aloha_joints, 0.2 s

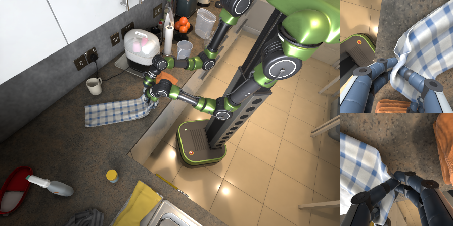R joints -13 4 104 15 -66 160, 543 -83 994, 5 6 -100, -85 -53 -7, 0, tips 0 -5 144, 12 5 146, -12 2 146. L joints -22 7 100 10 -65 167, 540 17 991, 3 -3 -100, 83 -56 4, 0, tips 0 8 145, 12 -6 147, -12 -4 147. Torso joints 774. Base. Camera 605 648 1903, -16 -52 -84, -98 17 9
[-0.379, 0.123, 1.745, 0.172, -1.143, 2.915, 0.00, 0.000, 0.008, 0.145, 0.012, -0.006, 0.147, -0.012, -0.004, 0.147, -0.222, 0.062, 1.819, 0.270, -1.153, 2.794, 0.00, 0.000, -0.005, 0.144, 0.012, 0.005, 0.146, -0.012, 0.002, 0.146, 0.774, 0.000, 0.000, 0.000]

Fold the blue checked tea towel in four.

[-0.389, 0.092, 1.825, 0.173, -1.178, 2.907, 0.00, 0.000, -0.021, 0.127, 0.012, 0.018, 0.133, -0.012, 0.021, 0.133, -0.227, 0.037, 1.892, 0.272, -1.198, 2.788, 0.00, 0.000, 0.021, 0.128, 0.012, -0.017, 0.134, -0.012, -0.019, 0.133, 0.774, 0.000, 0.000, 0.000]
